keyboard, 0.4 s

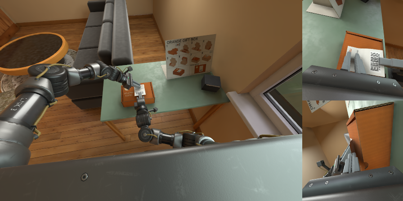R -75 612 427, -16 21 97, 3 98 -20, 0. L -91 617 513, 70 70 11, 16 0 -99, 13. Base. Head -6 58. Camera 710, 0 85 53, 100 0 0

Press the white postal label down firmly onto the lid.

R> r3 z16 L> f1
